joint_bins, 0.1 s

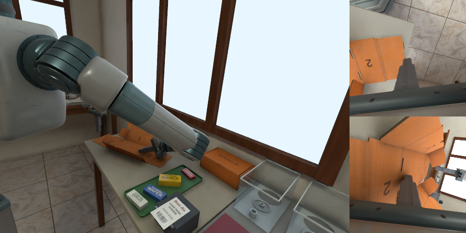R joints 44 40 -77 76 137 -46 -11, 566 -91 14, 0 90 -43, 0 43 90, 0. L joints 89 42 -123 98 84 -56 55, 583 287 58, 0 0 -100, 4 100 0, 0. Torso joints 774. Base. Camera -207 -639 556, 87 38 -31, 42 -91 7

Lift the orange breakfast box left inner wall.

128 128 128 128 128 128 128 0 128 128 128 128 128 128 128 0 128 128 128 128
